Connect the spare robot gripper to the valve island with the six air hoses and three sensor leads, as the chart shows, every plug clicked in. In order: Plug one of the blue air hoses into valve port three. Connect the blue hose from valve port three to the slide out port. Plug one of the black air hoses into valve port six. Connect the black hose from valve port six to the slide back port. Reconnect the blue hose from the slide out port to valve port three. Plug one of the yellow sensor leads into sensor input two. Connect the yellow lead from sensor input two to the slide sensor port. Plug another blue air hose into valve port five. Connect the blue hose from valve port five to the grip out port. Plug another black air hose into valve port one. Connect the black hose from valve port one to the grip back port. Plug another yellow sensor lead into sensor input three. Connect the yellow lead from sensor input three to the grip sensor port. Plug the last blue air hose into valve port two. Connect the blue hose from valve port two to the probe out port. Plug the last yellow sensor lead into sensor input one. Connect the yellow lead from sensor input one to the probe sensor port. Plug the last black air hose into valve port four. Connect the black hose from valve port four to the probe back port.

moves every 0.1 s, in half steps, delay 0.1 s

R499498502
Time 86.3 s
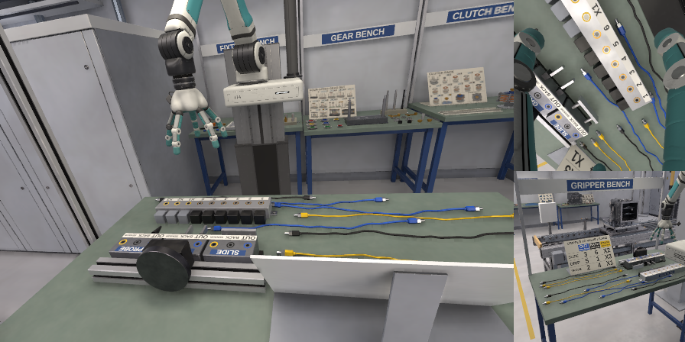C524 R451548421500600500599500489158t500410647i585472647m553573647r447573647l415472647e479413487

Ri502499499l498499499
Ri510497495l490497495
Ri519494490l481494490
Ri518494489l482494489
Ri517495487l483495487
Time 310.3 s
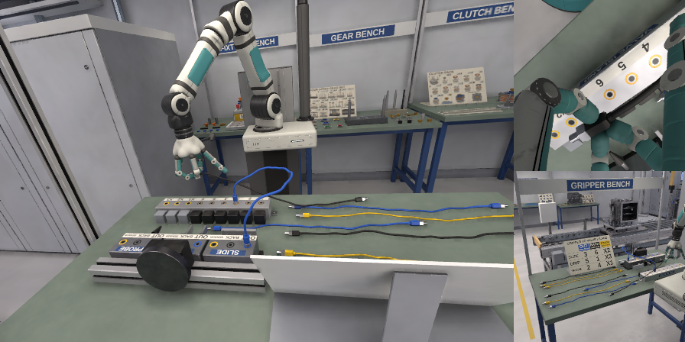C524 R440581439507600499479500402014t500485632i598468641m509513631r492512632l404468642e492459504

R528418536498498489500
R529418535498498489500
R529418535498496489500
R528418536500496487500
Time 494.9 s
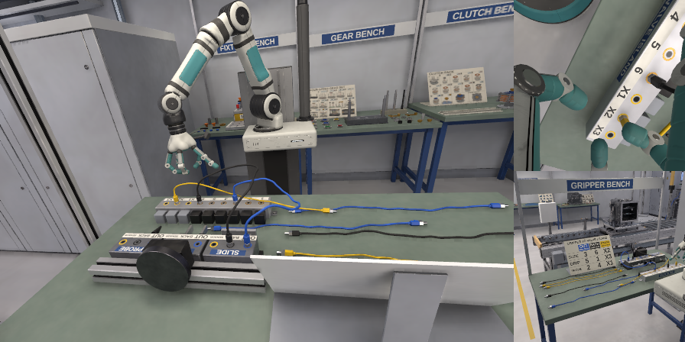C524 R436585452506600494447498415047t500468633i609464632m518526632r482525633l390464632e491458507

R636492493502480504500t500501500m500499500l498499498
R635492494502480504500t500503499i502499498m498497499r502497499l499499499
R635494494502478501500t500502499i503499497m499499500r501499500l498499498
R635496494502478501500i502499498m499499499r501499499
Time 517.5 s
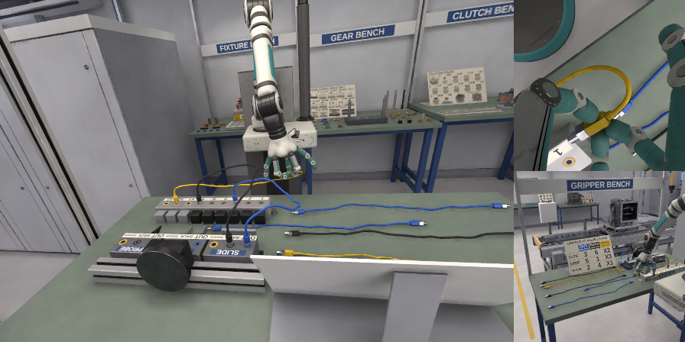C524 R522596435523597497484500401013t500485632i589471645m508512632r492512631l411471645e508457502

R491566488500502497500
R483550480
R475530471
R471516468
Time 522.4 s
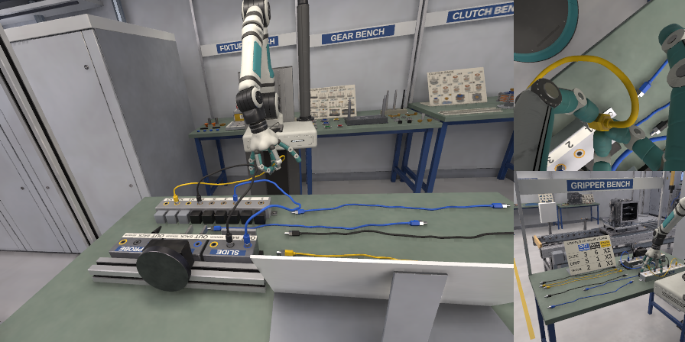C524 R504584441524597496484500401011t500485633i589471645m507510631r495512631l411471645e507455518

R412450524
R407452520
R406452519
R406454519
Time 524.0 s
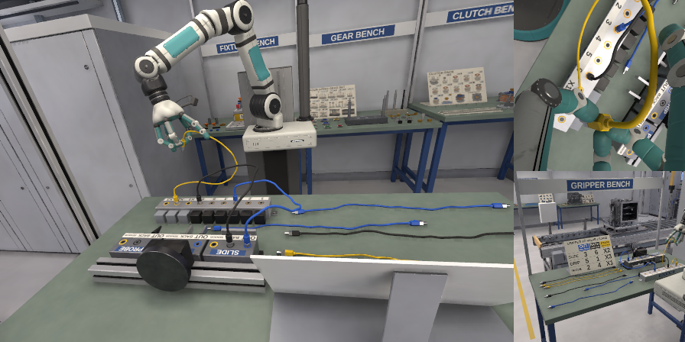C524 R433555432528595484449501414011t500485633i589471645m507510631r495512631l411471645e488459504

R533496410497512498500
R543496407497510498500
R544498408497510498500
R544498408497510498500
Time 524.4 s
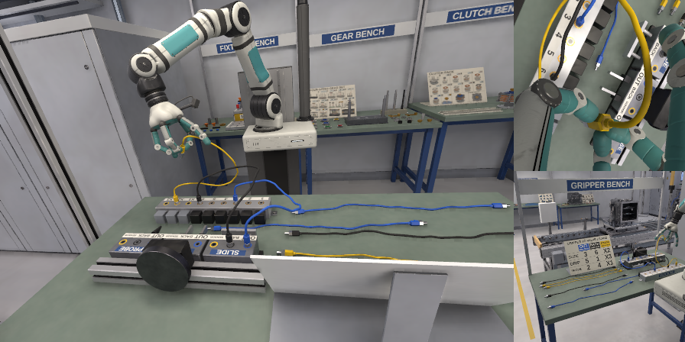C524 R442555409528594480442501419011t500485633i589471645m507510631r495512631l411471645e486462497

R543500407495510496500
R543504410494510495500
R542510414490512493500
R543518417486514489500
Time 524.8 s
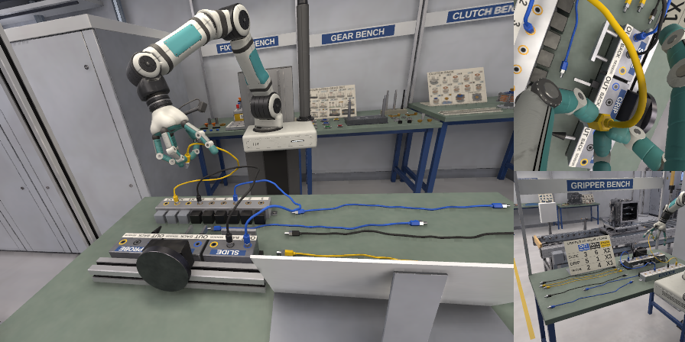C524 R450556391530592475436500423011t500485633i589471645m507510631r495512631l411471645e485466487

R542528421484516485500
R541538426483516482500
R540546430482516481500
R532554441482514484500
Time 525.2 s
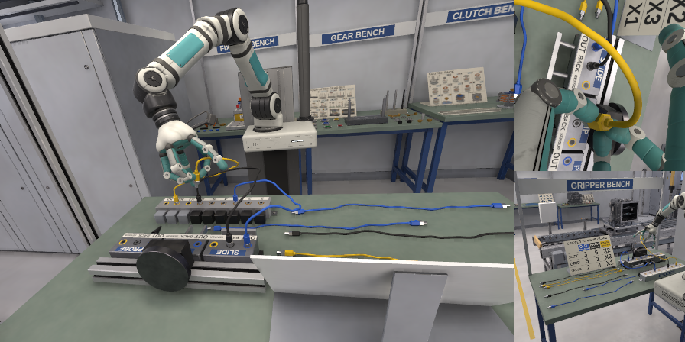C524 R460564374537585462428500431011t500485633i589471645m507510631r495512631l411471645e483470479

R522562454487512488500
R510572470490506493500
R502578484
R498576496498502499500
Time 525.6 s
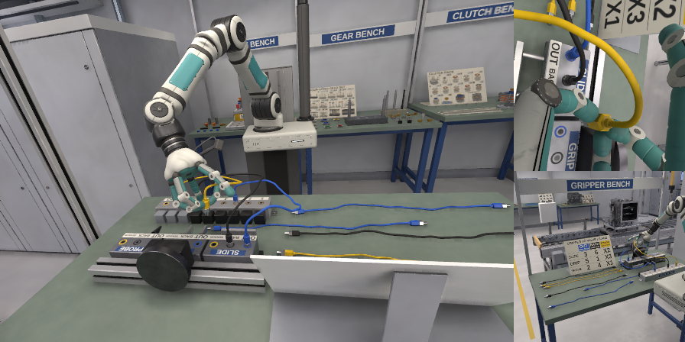C524 R463579366540580454424500435011t500485633i589471645m507510631r495512631l411471645e480477471

R497570500498502499500
R498558503
R499546504
R500530503
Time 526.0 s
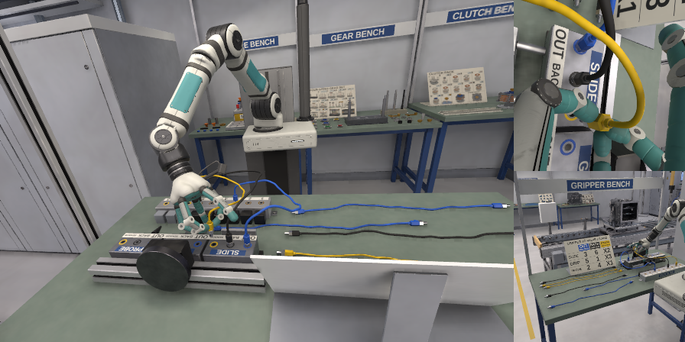C524 R462592365540579454424500435011t500485633i589471645m507510631r495512631l411471645e477482467

R500516503
hold
hold
hold
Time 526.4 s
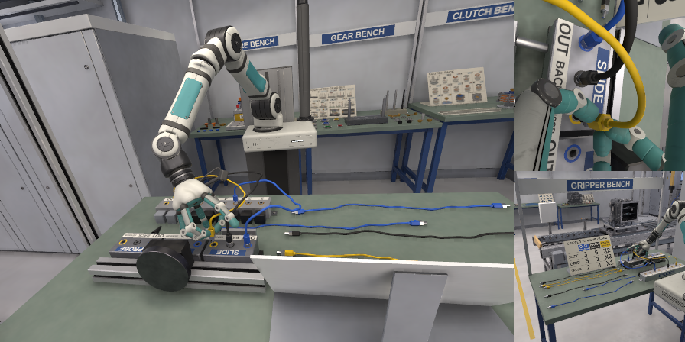C524 R463594365540579454424500435011t500485633i589471645m507510631r495512631l411471645e477483466

hold
R500508503501500498500
R500516503502500497500
R499514502
R499506502
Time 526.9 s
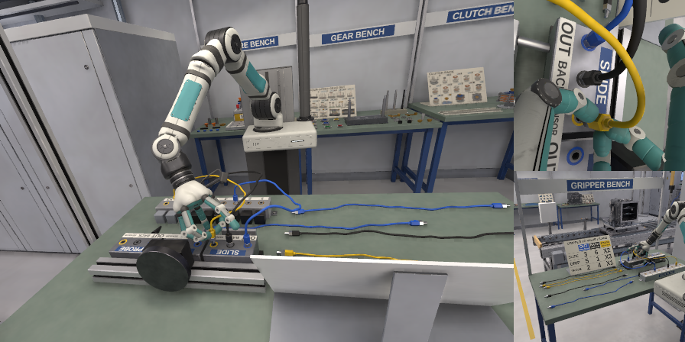C524 R463597366541579455424502435011t500485633i589471645m507510631r495512631l411471645e476485465

R499504504
R498502506498500499500
R495502506497500498500
R495502506497500498500
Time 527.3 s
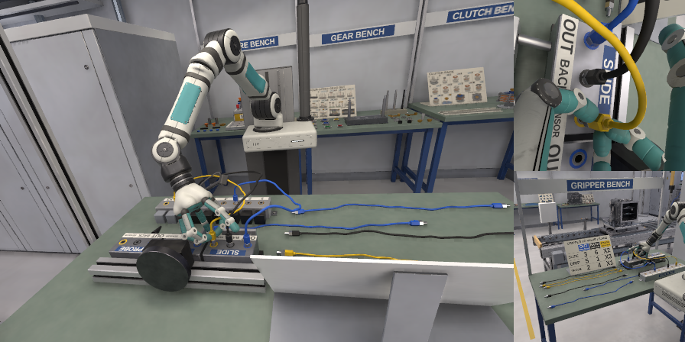C524 R462598366541579454424502435011t500485633i589471645m507510631r495512631l411471645e475485465

R496502505497500498500
hold
R498502506503500502500
R498502506510500507500
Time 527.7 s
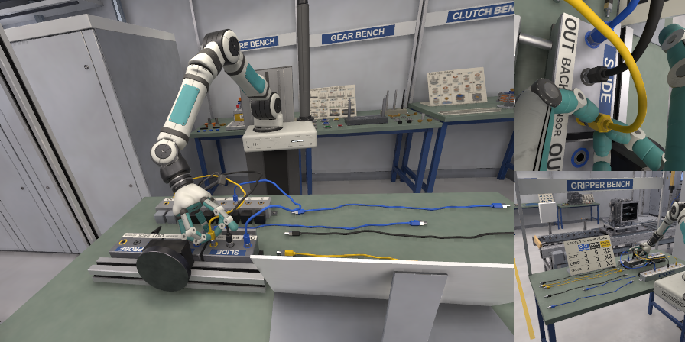C524 R462598366542577453424502435011t500485633i589471645m507510631r495512631l411471645e475485465

R498502506516500512500
R498502506520500517500
R499500504524498521500
R500500503528498523500
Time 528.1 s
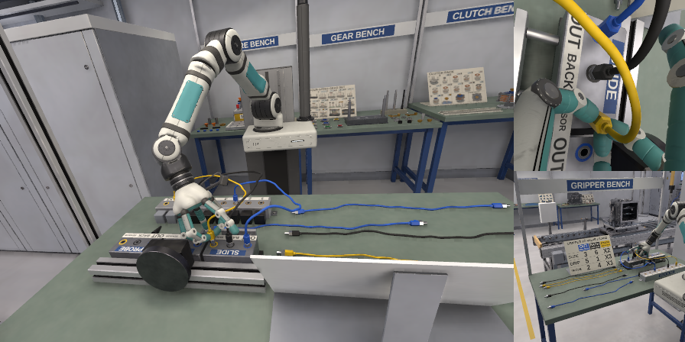C524 R461599368534586463424502435011t500485633i589471645m507510631r494511631l411471645e478484464

R499500502528500526500r505494495
R500500503528500526500
R499500502520500517500
R499500502m494491493r505495495
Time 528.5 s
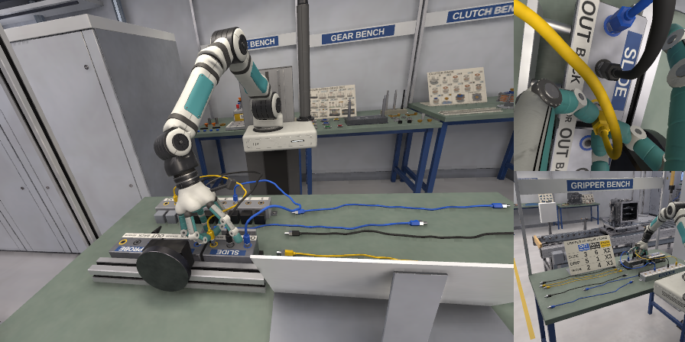C524 R461599368519596481424502435011t500485633i589471645m508511631r494510631l411471645e483486460

hold
hold
R500500503501500506500t500516486i501500500m491487488r508492491l499499500
R502502501502500511500t500519483m489484485r510489488
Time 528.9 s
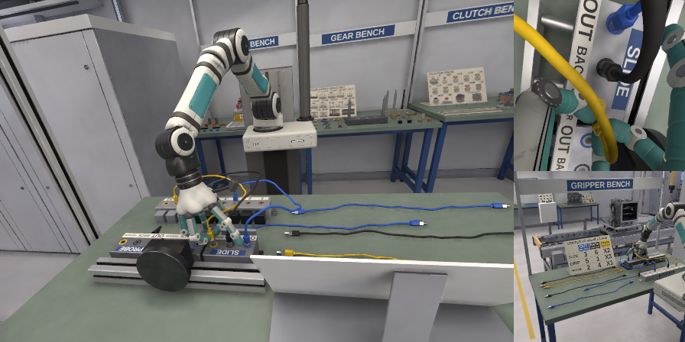C524 R461599368517597483424502435011t500486633i589471645m508511632r494510631l411471645e483486460

R502504501t500520482m489484484
R500508503i499500500l501500501
R498512503m488484484r510489488
R498514503
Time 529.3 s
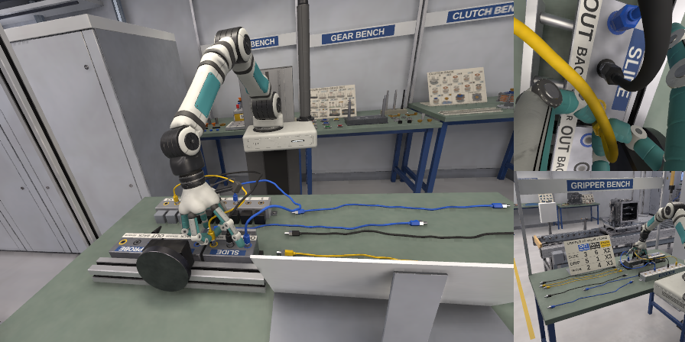C524 R461599368513598483424499436011t500486633i589471645m508511632r495511631l410471645e484486460

R498516503
R498516503
R498518503
R498518503
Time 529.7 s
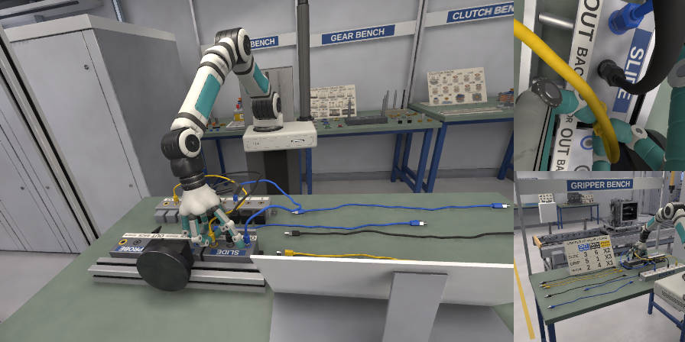C524 R461601368513598483424499435011t500486633i589471645m508511632r495511630l411471645e484486459

Rt500520483m487484483r511490488
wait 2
R498508503t500511492m493491492r506495495
R498504503t500499500m500499500r500499500
R496496505m500501500r500501500
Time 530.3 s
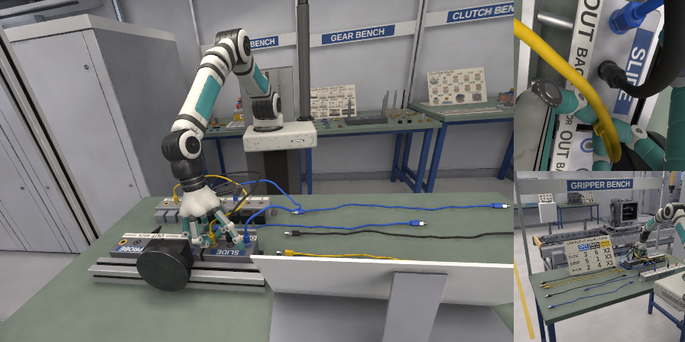C524 R461601368513598483424499436011t500485633i589471645m509511632r495511630l411471645e484486459

R497482508498498499500m499500500r500501500
R495456514490498493500m499500500r500501500
R492432521482500484500i502500499r499501500l498500499
R489414534472498474500t500497500i503499499m502502499r497503500l497499499
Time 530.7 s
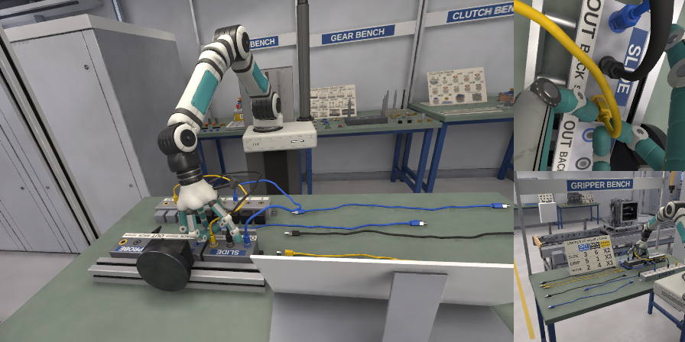C524 R460593370518596477424499435013t500485633i589471645m509512633r494511631l411471645e483481465

R489402544464494468500t500499500i513496493m501501500r497502501l487496493
R492392547465488471500t500496500i516495491m503504500r495504502l484495490
R498386546470482480500t500499500i515495490m501502501r497502502l486496490
R507380543479474492500t500495500i511496491m503504500r496504501l492497493
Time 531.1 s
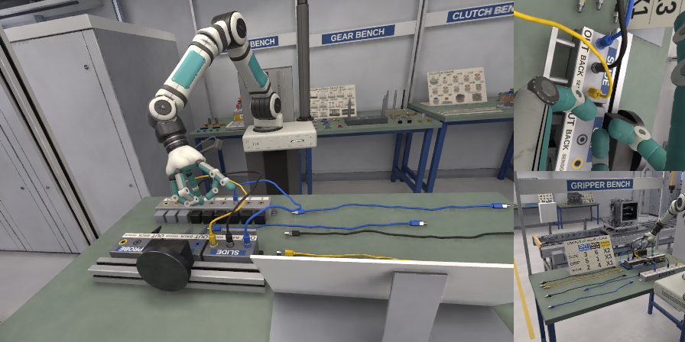C524 R459567380539581457431495428021t500481633i607465634m511515633r490515632l395466636e483469481

R513376542486470499500t500499499i505498496m501502500r499501500l493498494
R514382541490470503500t500496500m503504500r497504500l493498494
R512394537492472504500t500494500i504499496m504506500r496506500
R509422527493478502500t500490500i503499497m506508500r494508500
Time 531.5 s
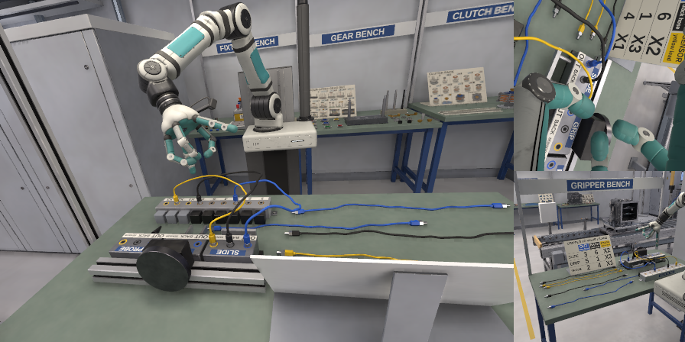C524 R462546387545579459445488417031t500477633i610464631m514519632r487519632l389464631e488463493

R507450518494486501500t500489503m506509503r493509503l498499498
R503476510t500489507m507509507r493509507
R500490503500498500500t500489510m507509510r493509510
Rt500490511m505506509r495506509
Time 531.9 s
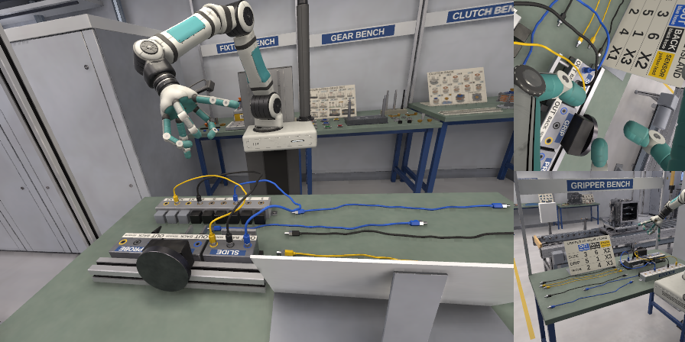C524 R463539389547578460450486414059t500462640i612463629m522530639r478530639l387463629e489462495

Rt500493507m504506508r495506508
Rm502504504
hold
Rr500501500
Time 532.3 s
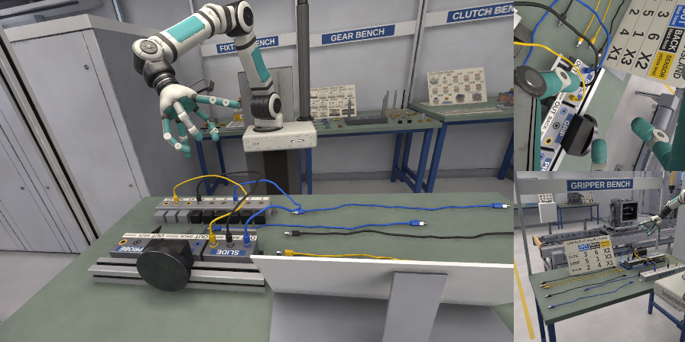C524 R463539389547578460451486414074t500455647i612463629m526536646r473536647l387463629e489462495

R502498504
hold
hold
hold
R513506510504496505500t500504497m498497497r502497498
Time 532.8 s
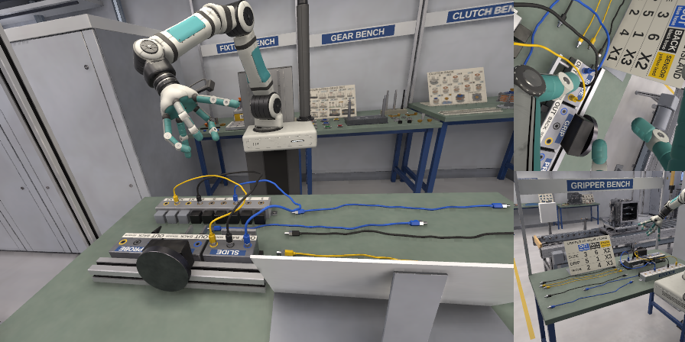C524 R463539389547578460451486414074t500455647i612463629m526536646r474536646l387463629e489462495

R531514519506492512500t500505499m497496499r502497499
R557526531512486521500t500516495i496501504m492488496r508489497l502501502
R580538540518480529500t500501497i501500500m499498497r501498497l500500499
R598548549523476535500t500499495m500499495r501499495l500500499
